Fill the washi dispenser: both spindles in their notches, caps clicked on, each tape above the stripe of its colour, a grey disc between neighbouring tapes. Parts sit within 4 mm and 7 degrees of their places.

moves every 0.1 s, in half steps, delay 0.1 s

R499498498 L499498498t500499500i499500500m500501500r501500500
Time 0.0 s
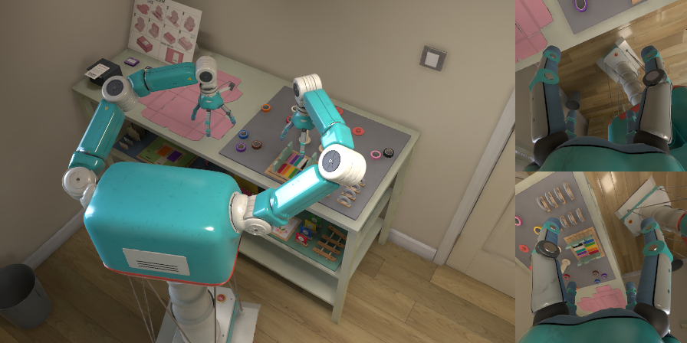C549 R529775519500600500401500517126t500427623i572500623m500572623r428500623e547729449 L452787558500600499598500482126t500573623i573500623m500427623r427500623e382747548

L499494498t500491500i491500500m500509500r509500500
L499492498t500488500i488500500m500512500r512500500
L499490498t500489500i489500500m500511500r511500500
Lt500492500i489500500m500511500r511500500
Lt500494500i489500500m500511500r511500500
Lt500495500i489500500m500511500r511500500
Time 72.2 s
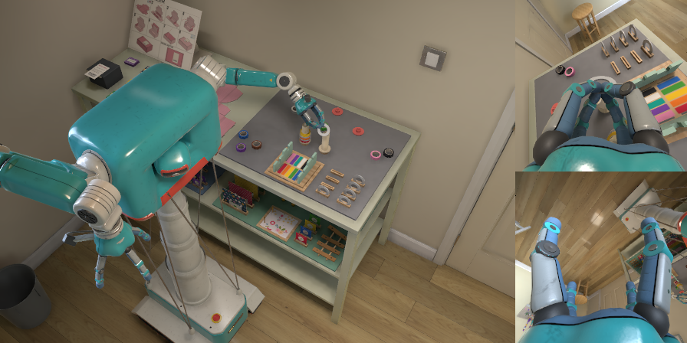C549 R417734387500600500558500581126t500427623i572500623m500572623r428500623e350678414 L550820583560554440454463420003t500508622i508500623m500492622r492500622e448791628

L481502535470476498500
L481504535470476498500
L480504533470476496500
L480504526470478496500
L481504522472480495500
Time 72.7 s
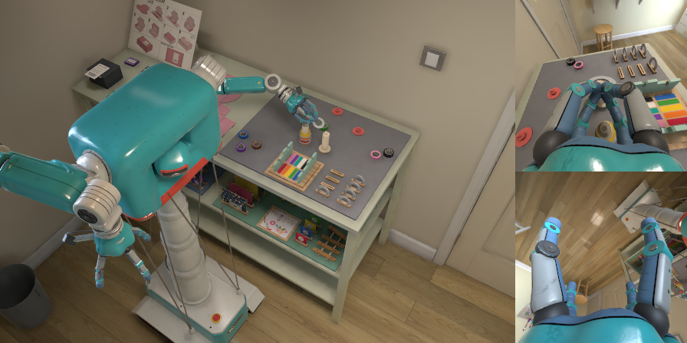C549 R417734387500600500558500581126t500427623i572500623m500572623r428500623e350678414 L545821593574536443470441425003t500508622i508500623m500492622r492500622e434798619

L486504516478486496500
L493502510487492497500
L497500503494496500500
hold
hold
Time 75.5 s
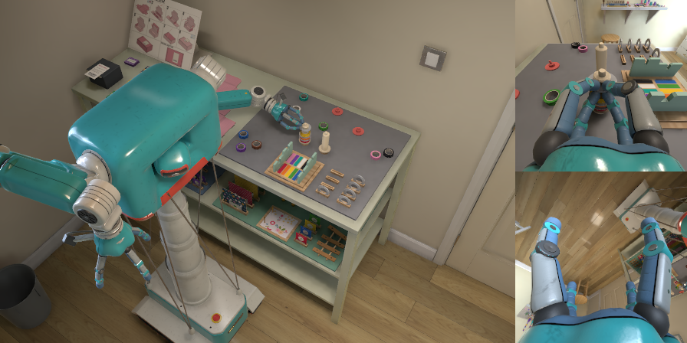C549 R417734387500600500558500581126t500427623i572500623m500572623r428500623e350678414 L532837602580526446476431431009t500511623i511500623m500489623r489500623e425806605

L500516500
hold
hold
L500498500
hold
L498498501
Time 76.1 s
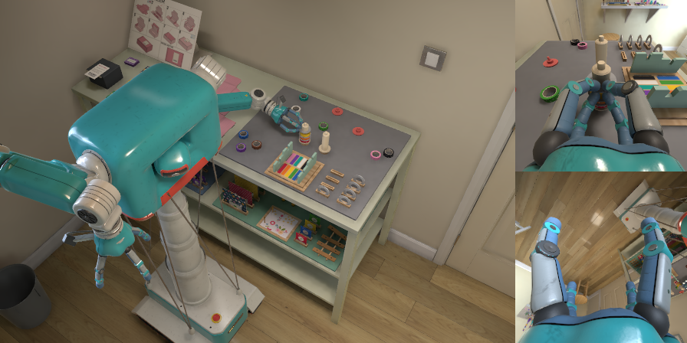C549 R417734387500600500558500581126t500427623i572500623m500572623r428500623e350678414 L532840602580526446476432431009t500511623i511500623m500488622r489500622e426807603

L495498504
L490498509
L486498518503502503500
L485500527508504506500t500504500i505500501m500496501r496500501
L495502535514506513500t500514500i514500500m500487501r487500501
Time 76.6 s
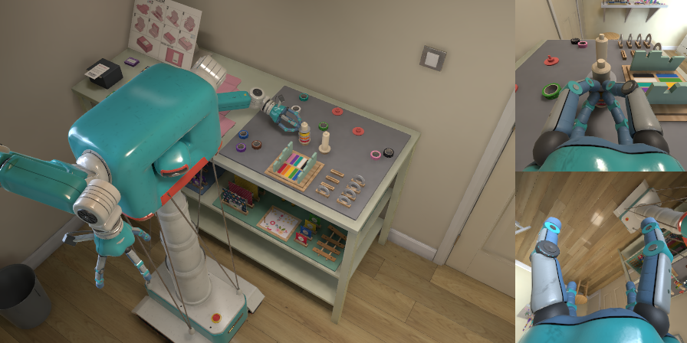C549 R417734387500600500558500581126t500427623i572500623m500572623r428500623e350678414 L531840603580526446476432431009t500511623i511500623m500488622r489500622e425806604

L507506540520506519500t500521501i521500501m500479501r479500501
L518508541525508524500i518500500
L525510537528510525500t500510500
L529512531528512525500
L532512526528510525500
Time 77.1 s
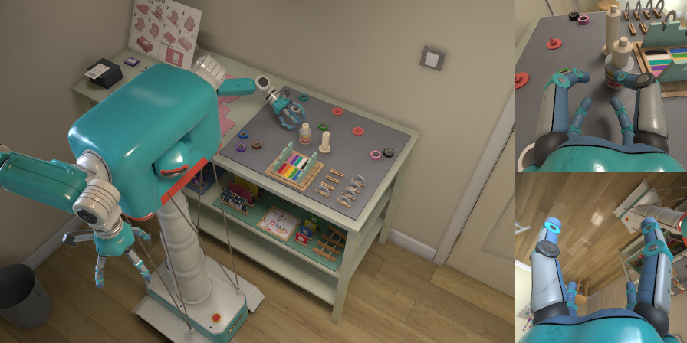C549 R417734387500600500558500581126t500427623i572500623m500572623r428500623e350678414 L532843614569551448482443420050t500532623i531500623m500469623r469500623e430798618

L533512522528510525500
L533512516527510524500
L536512511527510524500
L540510508528510525500e573474525
L539508506528510525500
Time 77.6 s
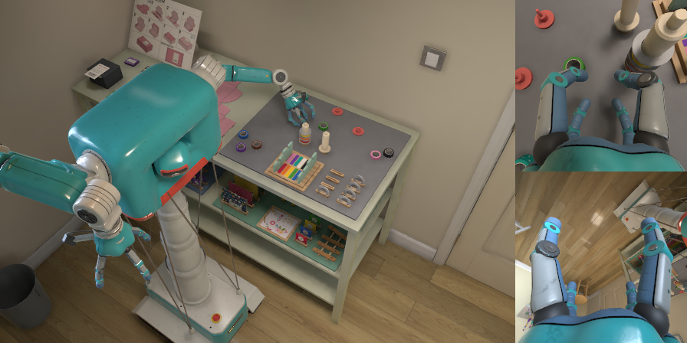C549 R417734387500600500558500581126t500427623i572500623m500572623r428500623e350678414 L541848620549576458485461409053t500533623i533500623m500467623r467500623e446788631

L538508502528508525500
L539504499528508525500
L539502497526508526500
L537498498526506528500
L535496499526506528500
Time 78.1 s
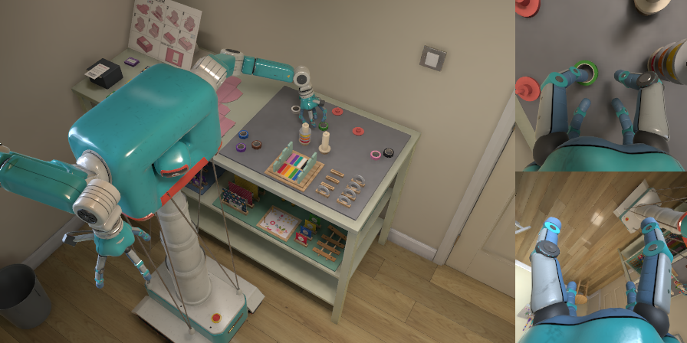C549 R417734387500600500558500581126t500427623i572500623m500572623r428500623e350679414 L551850621525594477484481403053t500533623i533500623m500467623r467500623e468781634

L534492497526506526500
L530490496523506525500
L522490496518504520500
L514492498511502511500
L506496498505502505500
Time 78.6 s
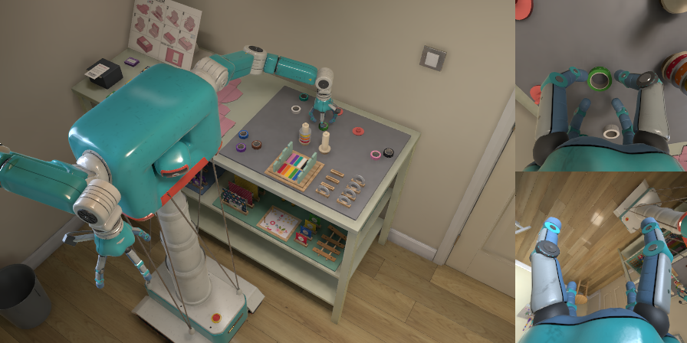C549 R418734387500600500558500581126t500427623i572500623m500572623r428500623e350679414 L559849621502600498482498402053t500533623i533500623m500467623r467500623e489775629

L500496500501500502500
hold
hold
hold
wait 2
L500508500
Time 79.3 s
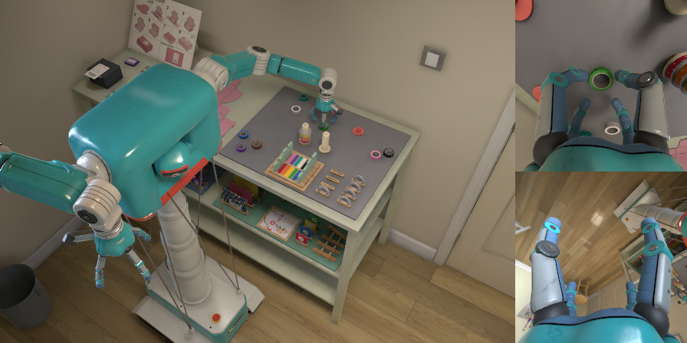C549 R417734387500600500558500581126t500427623i572500623m500572623r428500623e350679414 L559849620499600500481500402053t500533623i533500623m500467623r467500623e491775628

L499518498r501500500
L499526498t500494499i491500498m500509498r510500498
L498530501502500499500t500497500i497500500m500503500r504500500
L498524501t500496500i496500500m500504500r505500500
L500514500t500496501i497500501m500503501r503500501
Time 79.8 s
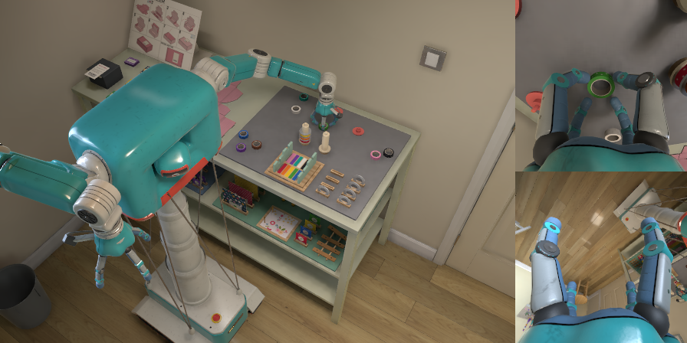C549 R418734387500600500558500581126t500427623i572500623m500572623r428500623e350679414 L559854620500600500481500402045t500530623i528500622m500471622r472500623e491778626

L500506500r503500500
Lt500498499i497500499m500503499r504500499
Lt500489496i484500494m500516494r517500493
Lt500482491i474500487m500526487r527500486
Lt500479490i470500484m500529484r530500483
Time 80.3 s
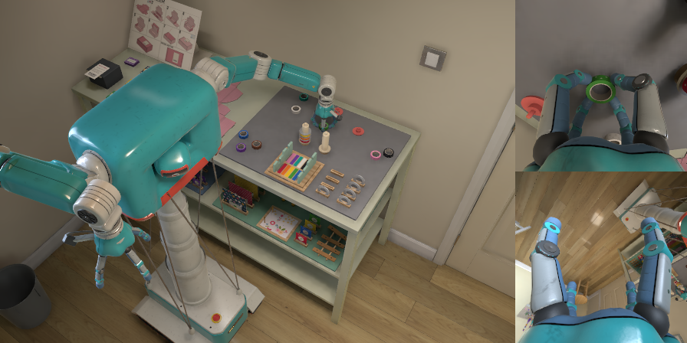C549 R417734387500600500558500581126t500427623i572500623m500572623r428500623e350679414 L559857620500600501481501402037t500526623i526500622m500475622r475500623e492779625

L500488500t500481491i472500485m500527485r528500484
L498476499t500483491i473500486m500526486r527500485e493496506
L491458496498506501500t500483492i474500487m500525487r526500486
L481444491499512502500t500484492i475500487
L468430482501518502500
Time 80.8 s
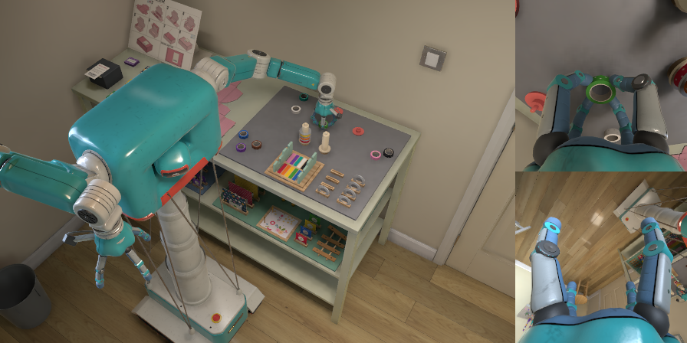C549 R418734387500600500558500581126t500427623i572500623m500572623r428500623e350678414 L559852620500600500480500402035t500524622i525500622m500476622r477500622e490777627

L456424475499524502500
L446424471499530502500e462454535
L443426468500532500500
L442438462500530500500
L443452458499528498500
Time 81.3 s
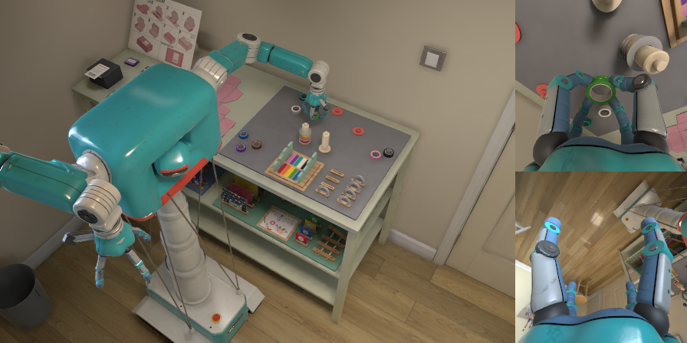C549 R417734387500600500558500581126t500427623i572500623m500572623r428500623e350678414 L547833613499600500458500409035t500524622i525500622m500476622r477500622e481765636

L454470463499522498500
L470486475500514500500
L486494487498506501500
Lt500483492i474500486
hold
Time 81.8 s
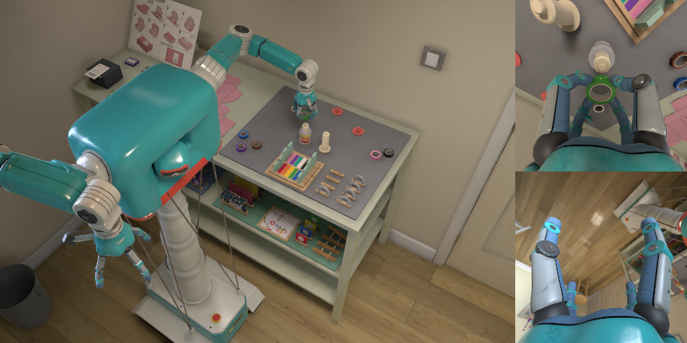C549 R417734387500600500558500581126t500427623i572500623m500572623r428500623e350678414 L537826605500600500443500418035t500524622i525500622m500476622r477500622e475760640

hold
hold
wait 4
L500500492
L501504481502500499500
L505510474
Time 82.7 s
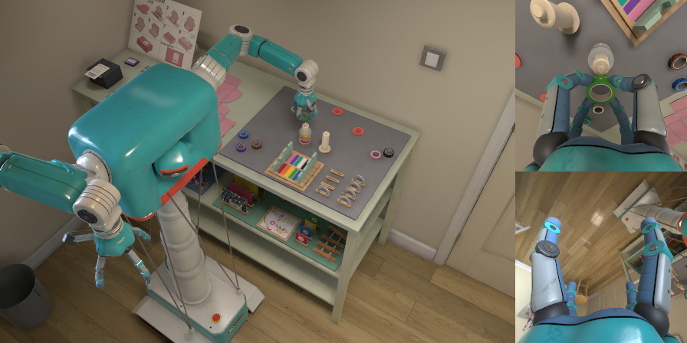C549 R417734387500600500558500581126t500427623i572500623m500572623r428500623e350678414 L537826604500600500443500418035t500524622i525500622m500476622r477500622e475760640

L506514469
L503516481
L500518492
L499518498
L500520500
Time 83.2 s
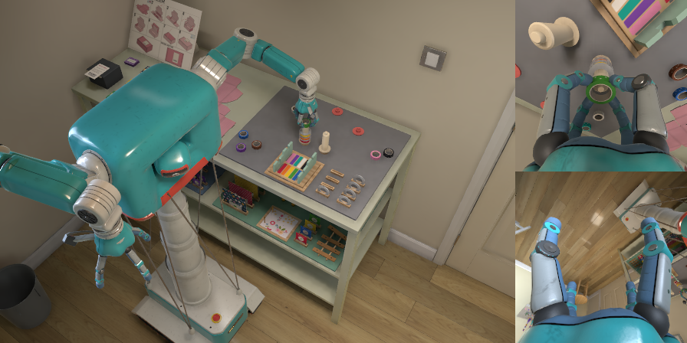C549 R417734387500600500558500581126t500427623i572500623m500572623r428500623e350678414 L538831599500600501443500418035t500524622i525500622m500476622r477500622e479762638

L500528500
L500534500t500488495i480500491m500519492r520500491
L498526501t500496499i493500498m500507498r507500498
L500516500502500499500t500501500i501500500m500499500r499500500
L500506500t500502500i502500500m500498500r498500500
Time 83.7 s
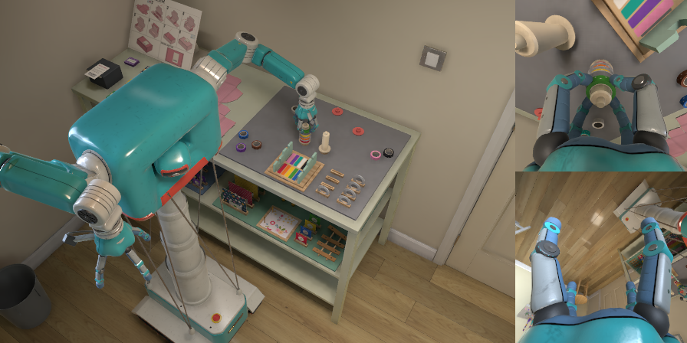C549 R417734387500600500558500581126t500427623i572500623m500572623r428500623e350678414 L538839599500600501443501418036t500525622i525500622m500475622r476500623e479766636

Lt500503500i503500500m500497500r497500500
hold
hold
Lt500502500i502500500m500498500r497500500
L498492501t500502500m500497500r497500500
L498478501t500502500i502500500r497500500
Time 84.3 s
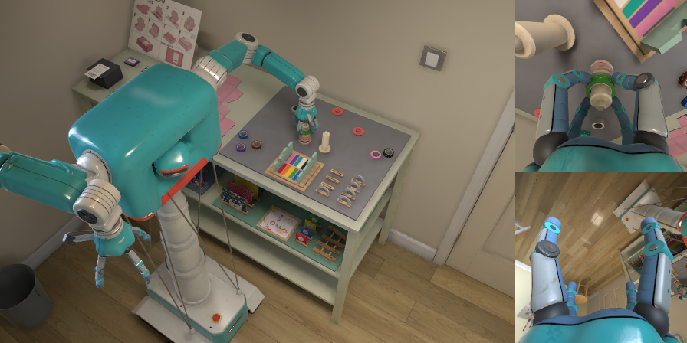C549 R417734387500600500558500581126t500427623i572500623m500572623r428500623e350678414 L538839599500600501443501418044t500529623i529500623m500471623r472500623e480766636

L501462496498502501500e497490505
L501448483495506497500
L502448464495512495500t500496500i496500500m500504500r504500500
L504464439493518491500
L508484419490524488500r504500500
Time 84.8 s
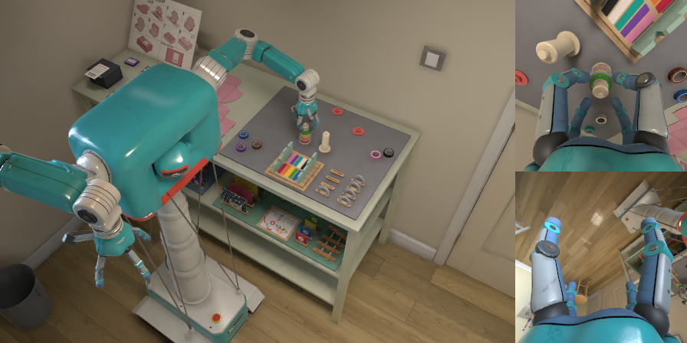C549 R417734387500600500558500581126t500427623i572500623m500572623r428500623e350679414 L538829593503600498438500422044t500529623i529500623m500471623r471500623e480763637

L510498408490530486500i499500500m500501500r501500500
L511506406491532484500t500494498i490500497m500510497r510500497
L513510405491530482500t500500501i500500501m500500501r501500501
L513512405493530483500t500493498i490500497m500510497r511500496e534544466
L513516405495532483500t500501501i502500501m500498501r498500501
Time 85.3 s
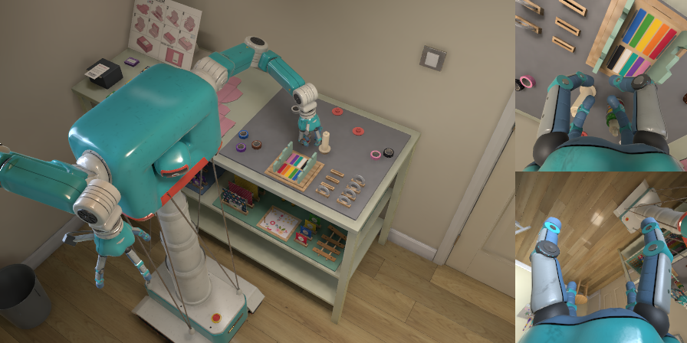C549 R417734387500600500558500581126t500427623i572500623m500572623r428500623e350679414 L542830568515598488419505441034t500524622i523500622m500477622r477500622e489768632

L513520405497532482500i502500501m500498501
L512524407498530480500r495500502
L510528408498530480500
L506532411501528481500
L506528424502524485500
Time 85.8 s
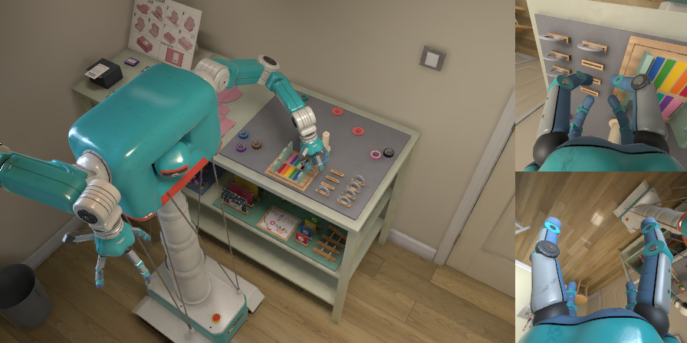C549 R417734387500600500558500581126t500427623i572500623m500572623r428500623e350678414 L545837542527594480408520467035t500524623i524500623m500476623r476500623e498781619

L503522445503518489500e510536460
L500512469502512491500
L499504488
hold
hold
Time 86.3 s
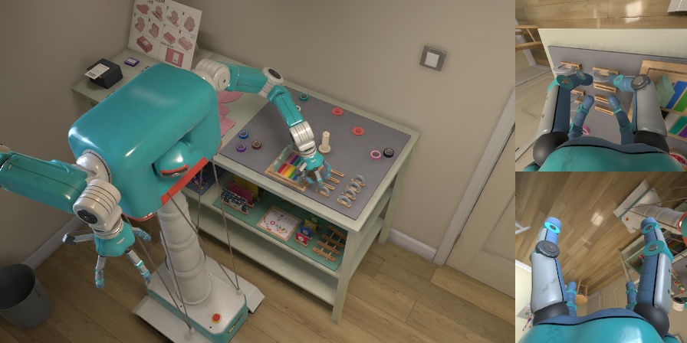C549 R417734387500600500558500581126t500427623i572500623m500572623r428500623e350678414 L546841531532592478406528478035t500524623i525500623m500475623r476500623e501789610

hold
hold
L498498501
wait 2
L500500500t500498500i498500500m500502500r502500500
L502504499i497500499m500503499r503500499
L503510497t500495498i492500497m500508497r508500497
L505514496t500496500i496500500m500504500r504500500
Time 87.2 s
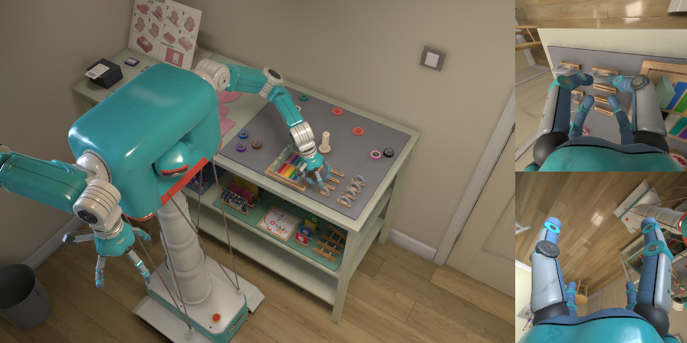C549 R417734387500600500558500581126t500427623i572500623m500572623r428500623e350678414 L546842531532592478406528478033t500523623i523500623m500477623r477500623e501789610

L505514496
L505512496t500494502i495500502m500505502r505500502
L505512496t500499500i498500500m500501500r501500500
L505512496t500495498i492500497m500508497r508500497
L503510497t500495500i495500500m500505500r505500500
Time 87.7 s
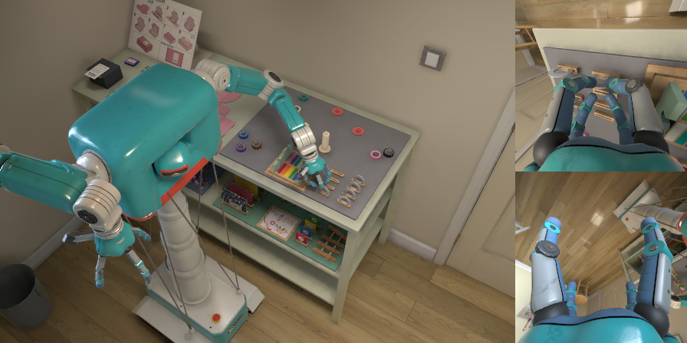C549 R417734387500600500558500581126t500427623i572500623m500572623r428500623e350678414 L548846530532592478406528478021t500517623i517500623m500483623r483500623e501791608

L502506499t500497501i497500501m500503501r503500501
Lt500497501i498500502m500502502r502500502
Lt500495500i496500500m500504500r504500500
L498498501t500495500i495500500m500505500r505500500
Lt500495500i494500500m500506500r506500500
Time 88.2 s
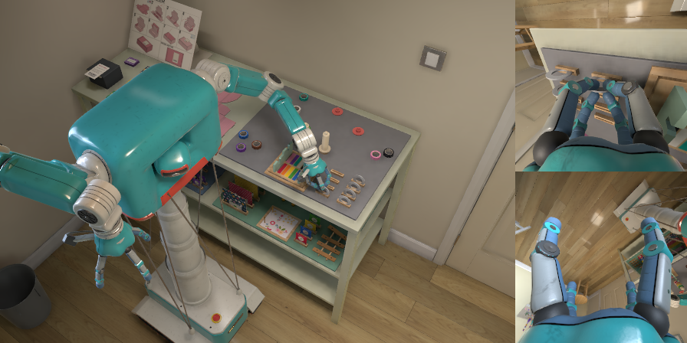C549 R417734387500600500558500581126t500427623i572500623m500572623r428500623e350678414 L549848530532592478406528478012t500512623i513500623m500487623r487500623e501791607

Lt500500499i495500500m500505500r501500500
Lt500497498i495500497m500505497r505500497
L500496500t500492495i490500493m500511493r511500493
L500488500t500488493i484500489m500516489r517500489
L501472502498498501500
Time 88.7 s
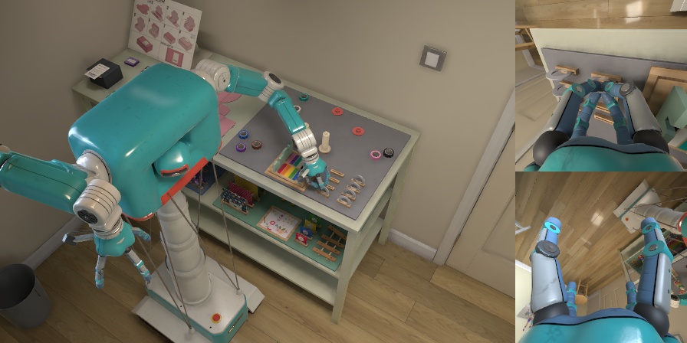C549 R418734387500600500558500581126t500427623i572500623m500572623r428500623e350678414 L549848530532592478406528478004t500509623i509500623m500491623r491500623e501791607

L502458506496496501500r515500491
L508448514492492502500
L516440527484488502500e491474536
L520440540476482503500e476472548
L520442550471478506500e468468555
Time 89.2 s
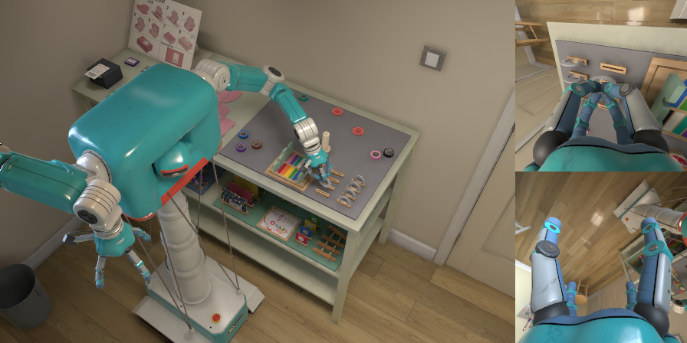C549 R418734387500600500558500581126t500427623i572500623m500572623r428500623e350678414 L550837533532591474408525471002t500508622i508500622m500492622r492500622e502786612

L519446555469478507500e461468554
L516454558471478506500e454474552
L511462561471476506500
L505470561471476506500
L501476562471474506500
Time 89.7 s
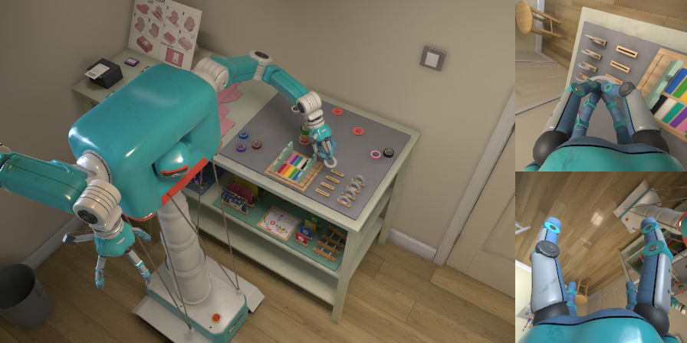C549 R418734387500600500558500581126t500427623i572500623m500572623r428500623e350679414 L555824547535583457415508447002t500508622i508500622m500492622r492500622e490779626

L499480563471474508500
L496484561473474508500
L494488560472474506500
L490492561472474504500
L488496561472474504500
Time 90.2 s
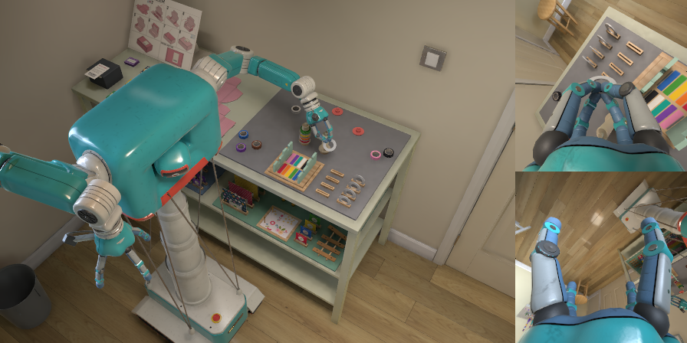C549 R418734387500600500558500581126t500427623i572500623m500572623r428500623e350679414 L555819564542573445431487429002t500508622i508500622m500492622r492500622e473778634

L485498558472474504500
L482500555473474501500
L482502553473474499500
L481504551471472500500
L480506547471474500500
